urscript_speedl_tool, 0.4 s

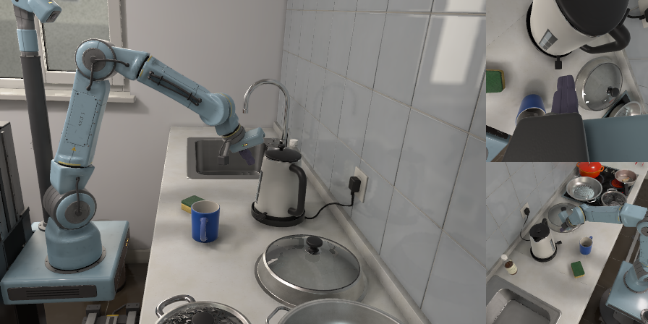R 45 413 1089, 53 82 20, 83 -46 -33, 0. Base. Camera 633, 2 36 93, 100 -5 0

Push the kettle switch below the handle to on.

speedl(in_tool([-0.056, -0.026, 0.122, -0.08, -0.16, -0.70]), a=5)
rq_move(255)
set_base([0.000, 0.000, 0.000])
